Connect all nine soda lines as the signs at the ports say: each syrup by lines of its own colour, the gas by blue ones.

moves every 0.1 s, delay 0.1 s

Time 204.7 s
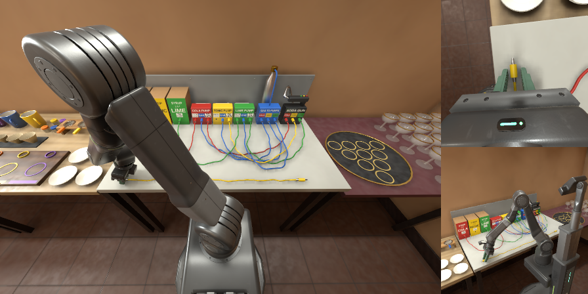C546 R390649340457591500500500600027e456519305 E500546

hold
hold
R501500499
hold
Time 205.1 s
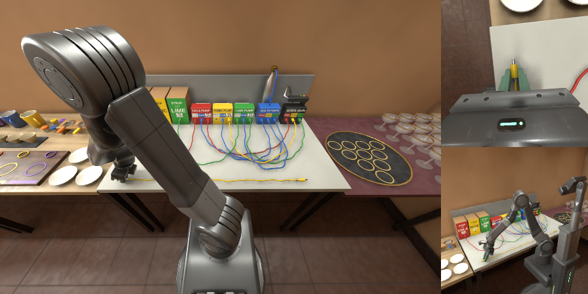C546 R390649340458591500501500600014e456519305 E500546

R502497499
R503483500500505500500
R505467502500510500500
R508463510500515501500
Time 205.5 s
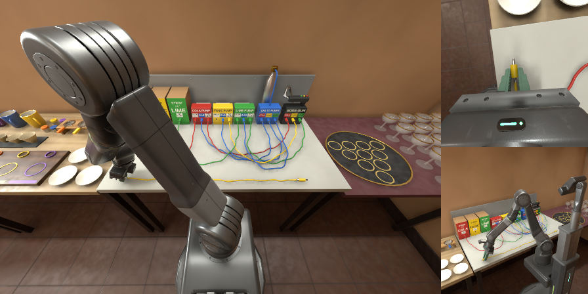C546 R391644340458591502506500600014e459518303 E500546

R509469522501517501500
R509480533501518500500
R508489539500519500500
R508494542500519500500
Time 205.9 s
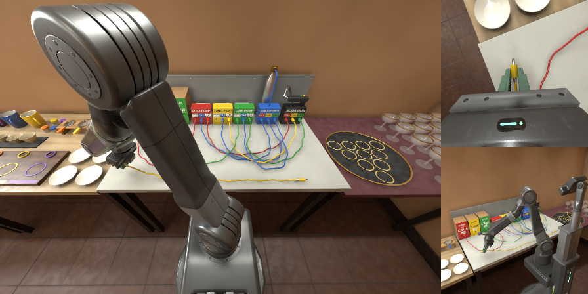C546 R394632351459590513531500595014e468514300 E500546

R508495542500518500500
R509495541501518500500
R509496542501518500500
R509497542501519500500
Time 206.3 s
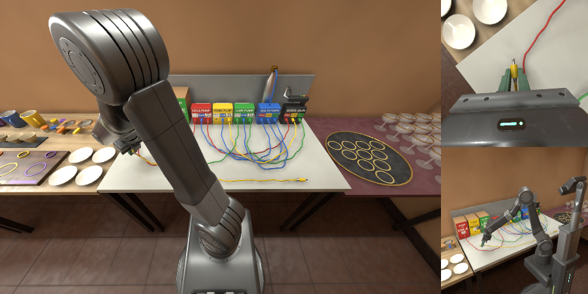C546 R397631369464590524556500583014e467515305 E500546

R508498542501519500500
R508499541501518501500
R509500541500518501500
R509501542500519500500
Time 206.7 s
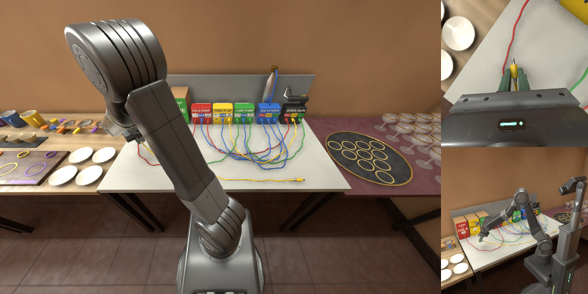C546 R401630387472590533576500565014e464518312 E500546

R509502542501519500500
R509503541501518500500
R509503541501518500500
R509504541500518500500
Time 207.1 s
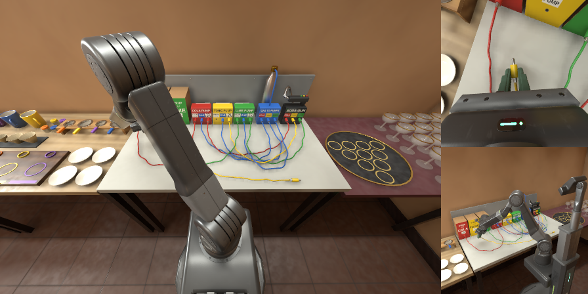C546 R404632405482590540591500541014e459523321 E500546

R508505540500518500500
R508505538501517500500
R507506534501516500500
R505507528501514501500
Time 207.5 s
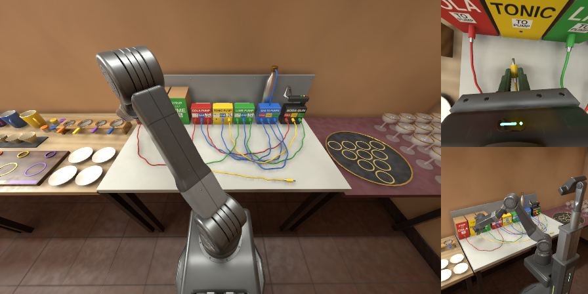C546 R407634423493590543599500516014e454530332 E500546

R503509522501511501500
R502509517500507500500
R501508514500503500500
R500505508
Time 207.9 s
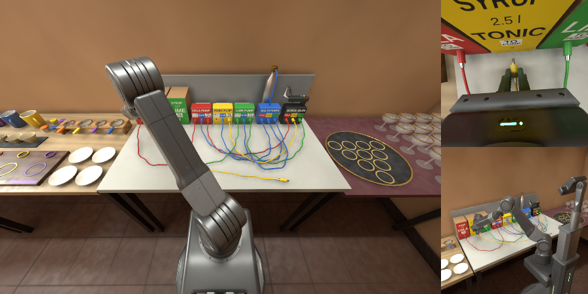C546 R408638432499590543600500501014e451537339 E500546

R501502502501501500500
R501499500
R500499499500500500500
hold
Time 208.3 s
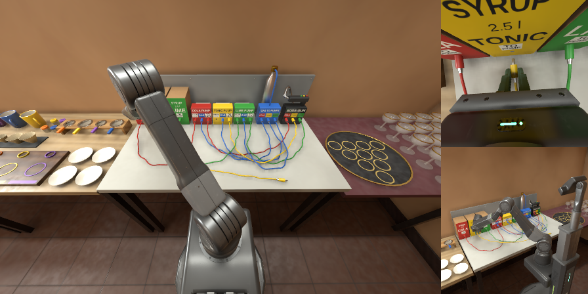C546 R408640434500590544600500500014e450539341 E500546

R501499499
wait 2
R501498498
R501497498
R501497498
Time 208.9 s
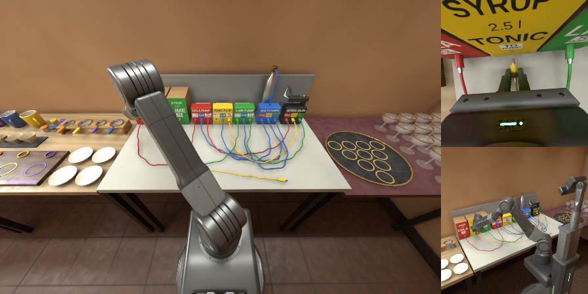C546 R408639434500590544600500500014e450539341 E500546

hold
hold
R501500505499501500500
R500500511498502500500
R500500513499502500500
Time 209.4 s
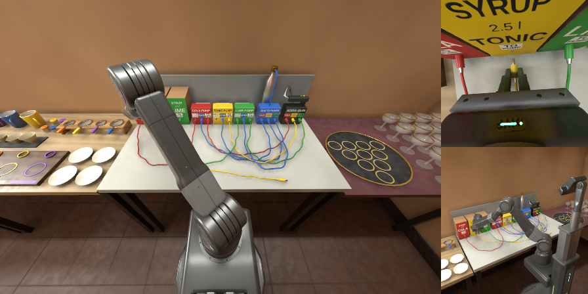C546 R408639434500590543600500500014e450539342 E500546

R501499511
R501499510502500500500
R501500512
R501501512502500500500
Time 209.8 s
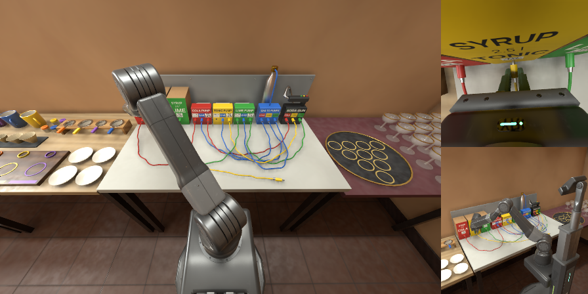C546 R408639439501590543600500498014e449542345 E500546

R501501512
R501502512503500500500
R501503515
hold
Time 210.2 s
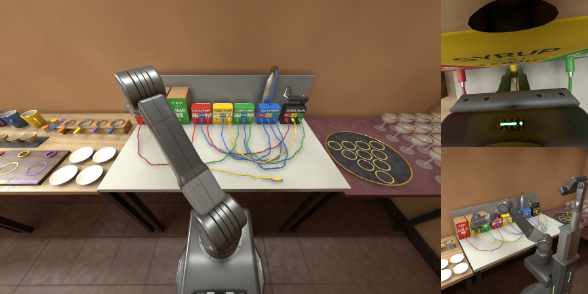C546 R408639442501590543600499498014e448544347 E500546

hold
R501500504501500501500
R501498497499500501500
R502498495
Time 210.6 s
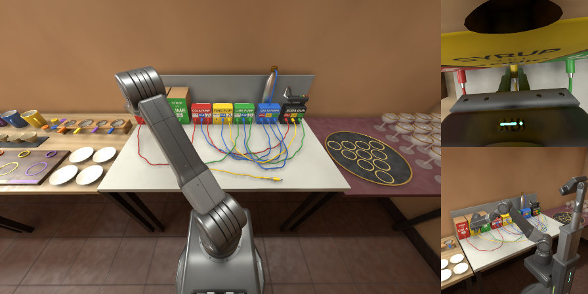C546 R408639442501590543600500499014e449544347 E500546

hold
hold
R502498497499501500513
hold
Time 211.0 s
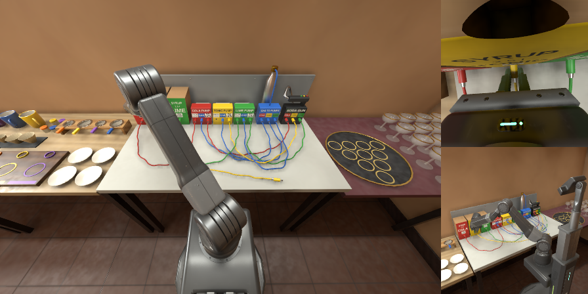C546 R408639441500590543600500499014e449543345 E500546

hold
hold
hold
hold
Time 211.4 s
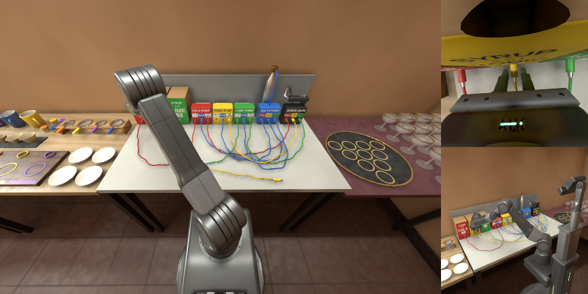C546 R408639441500591542600501499027e449543345 E500546

R501497498
R503483487500503500500
R507469476500506500500
R520469469500510500500
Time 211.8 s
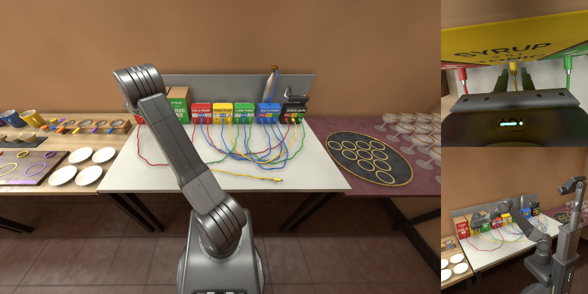C546 R409637438501591542600500497027e450541343 E500546

R535480468500514500500
R544490468500515499500
R548494470500515499500
R549496471500515500500
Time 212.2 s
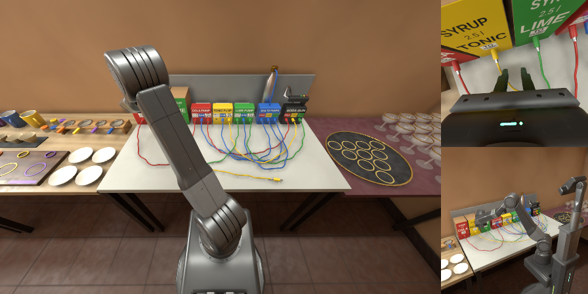C546 R421627425509591541598500478027e458529333 E500546

R549497471500515500500
R548497470500515500500
R548497470500515500500
R549496470499515499500
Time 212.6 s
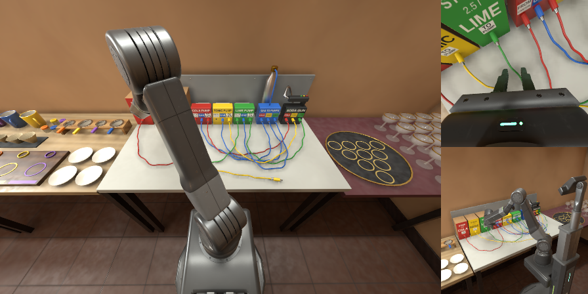C546 R442626413518591538590501457027e468521324 E500546

R548497470499515499500
R548498470500515500500
R548499470500515500500
R548499471500515500500
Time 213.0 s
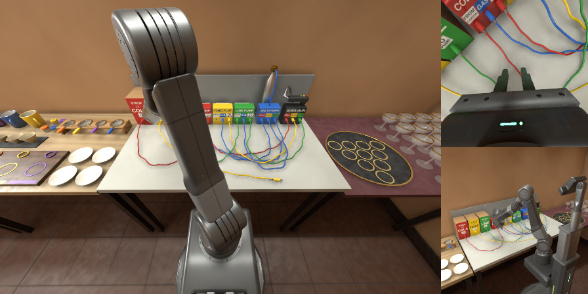C546 R463625400526591533578500438027e478515316 E500546

R548500471500516500500
R548501470500516499500
R548502470499515499500
R548502471499515500500
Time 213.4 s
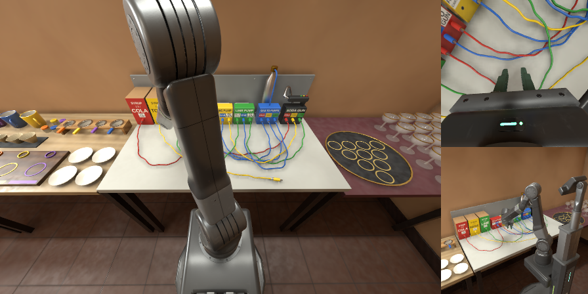C546 R483625387533591526562501421027e487511308 E500546

R547503471500515500500
R547503471500515499500
R547504471500515499500
R547505471500515500500
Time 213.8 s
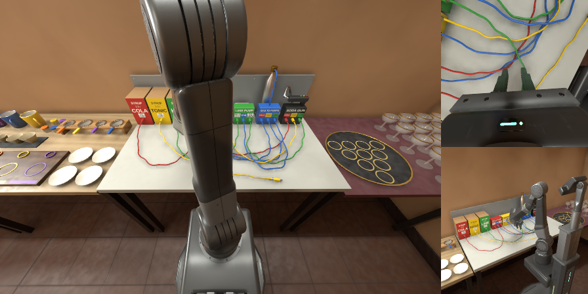C546 R504627375538591518543500410027e494509301 E500546

R547505470500515500500
R547505471500514499500
R547506471499514499500
R546506471499515499500
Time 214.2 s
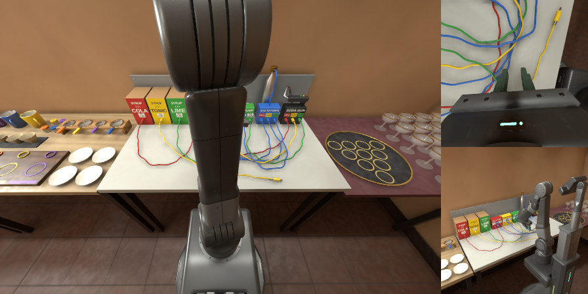C546 R524629362541591509522500402027e499508296 E500546

R546506472500515499500
R547506472500515499500
R546506472500515500500
R542506474500513500500
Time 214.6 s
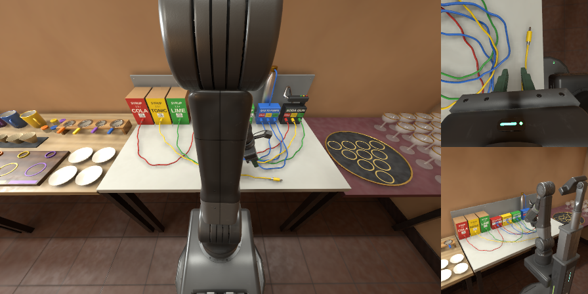C546 R544632349542591500499500400027e502508295 E500546

R535505479500511499500
R521502488
R507500496499502499500
hold
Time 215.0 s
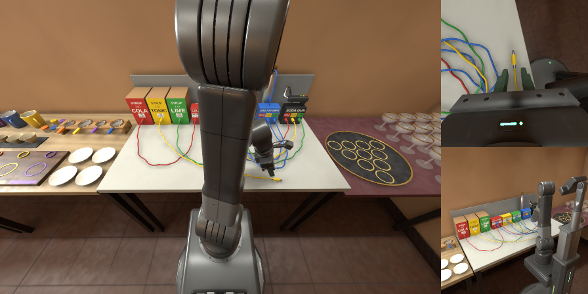C546 R559634340541591493483500401027e505508297 E500546

hold
R500500501
hold
R503506500
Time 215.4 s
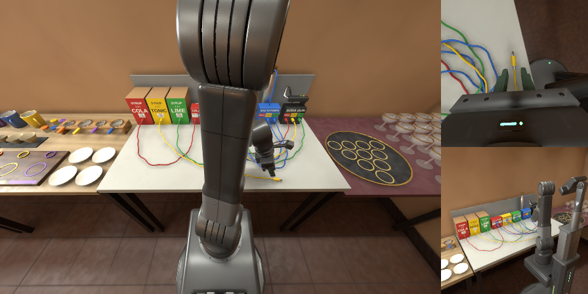C546 R559634340541591492483499401027e506508298 E500546

R508516500
R512523500501500499500
R513525500
R510523499
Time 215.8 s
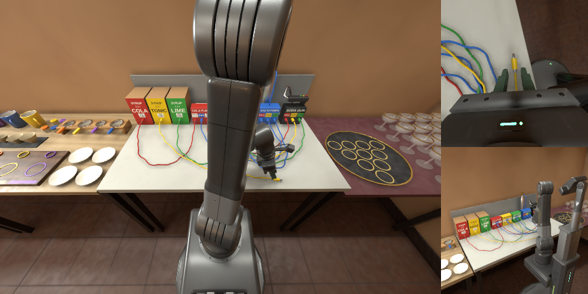C546 R562640340542590493483500401027e510509306 E500546

R508519499
R505513498
hold
R500500500
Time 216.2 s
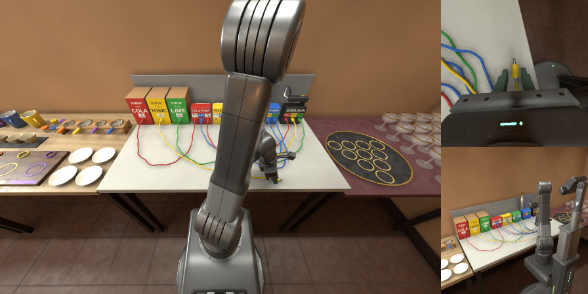C546 R566649339542590493483500401027e517513315 E500546

hold
hold
R501500500500500500473
hold
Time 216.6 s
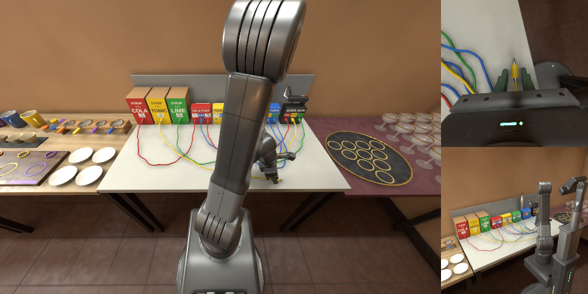C546 R566649339542590493483500401027e517513315 E500546

hold
R500500500
hold
hold
R499490500500497500500
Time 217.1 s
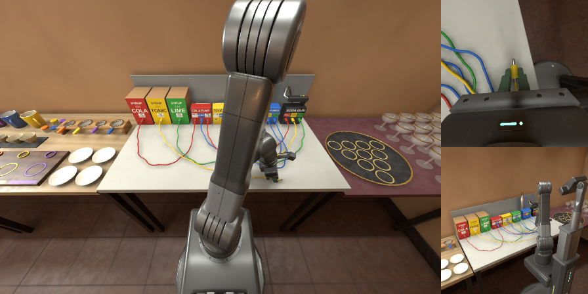C546 R566649339542590493483500401014e517513315 E500546

R496472501500492500500
R489462507500487500500
R482465516500484500500
R477476527500482500500
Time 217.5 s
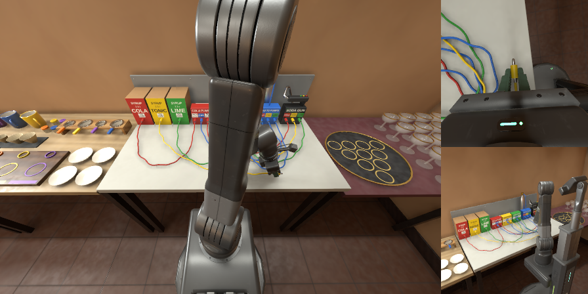C546 R563637342543590499497500400014e510509304 E500546

R473488534500481500500
R471494537500481500500
R470496537500481500500
R470496538500481500500
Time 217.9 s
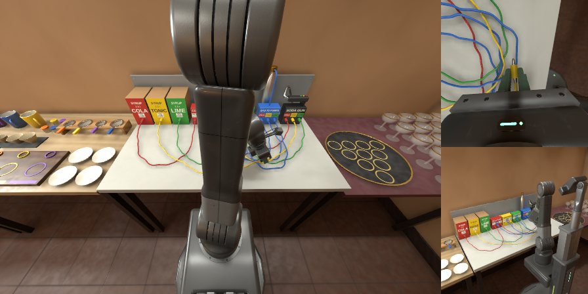C546 R551631356542590511525500403014e504508297 E500546

R471497538500481501500
R471497537500481501500
R470498537501481500500
R470499538501481500500
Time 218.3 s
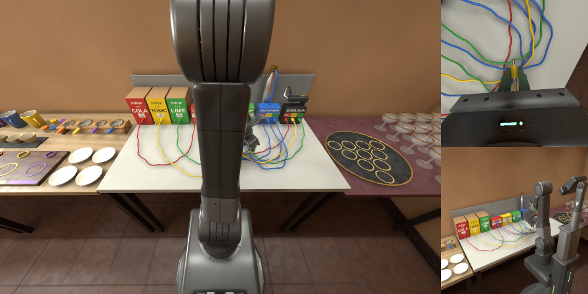C546 R538630373537590522552500414014e502508301 E500546

R471499537500481501500
R471500537500482501500
R470501537501482500500
R470502537500481500500
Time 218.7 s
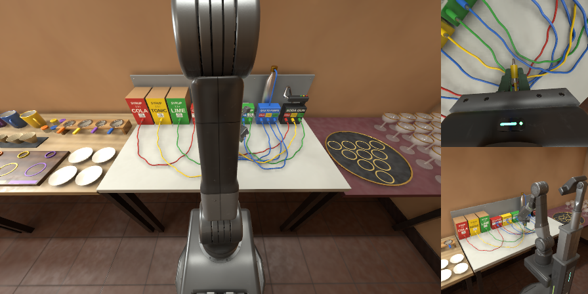C546 R526630389529590531573500432014e500510308 E500546

R471502537500481500500
R471503536500481500500
R470504536501481501500
R470504536501481501500
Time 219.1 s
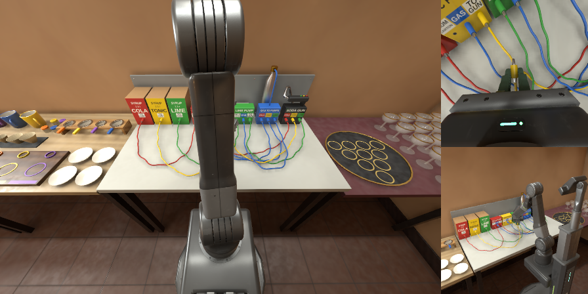C546 R513631405520590538590499456014e497513318 E500546

R471504536500482500500
R472504535500482500500
R474505533500483500500
R480506530501485500500
